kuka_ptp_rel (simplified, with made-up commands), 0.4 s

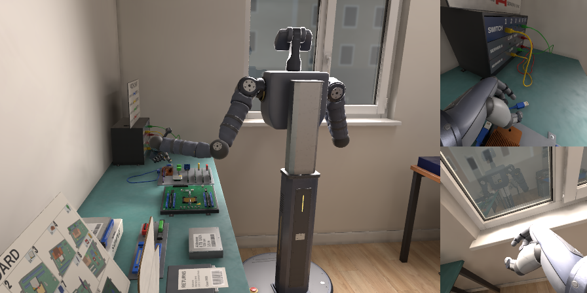R joints 14 23 8 134 41 -84 65, 510 -202 298, 35 74 -58, 90 -43 0, 17, tips 15 25 124, 15 69 125, 6 44 74, -10 40 66, -21 39 60. L joints -27 25 70 82 84 -76 -17, 237 620 48, 41 -53 -75, -79 -61 0, 17, tips 15 -24 124, 15 -69 125, 6 -43 74, -9 -40 65, -21 -39 59. Torso joints 789. Base. Camera -1548 650 577, 95 -17 -25, -18 -98 1

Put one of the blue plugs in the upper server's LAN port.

R: PTP_REL {A1 -0.03, A2 0.00, A3 0.03, A4 0.09, A5 0.01, A6 -0.03, A7 0.03}
L: PTP_REL {A1 2.58, A2 -0.80, A3 -2.74, A4 -1.96, A5 -1.40, A6 2.48, A7 -1.14}
L: GRIP(16.8)
